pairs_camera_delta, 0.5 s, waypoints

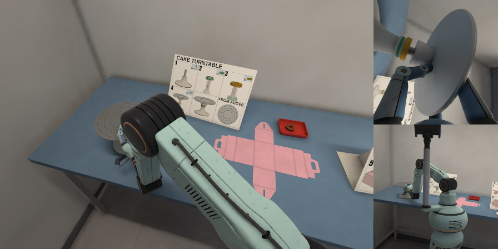R -251 5 750, -47 -78 41, 12 -52 -84, 0, tips 0 -14 144, 4 1 145, -5 1 145. Base. Head -20 47. Camera 708, 0 -69 -73

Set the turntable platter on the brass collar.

position x=+0 y=+10 z=+10 rotation rx=+1.0 ry=-0.2 rz=+0.3 grip=+34 thumb thumb_x=+0 thumb_y=+24 thumb_z=-15 index index_x=-34 index_y=-18 index_z=-34 middle middle_x=+33 middle_y=-17 middle_z=-33 | base forward=+0 left=+0 turn_left=+0.0 | head pan=+0.1 tilt=-0.1
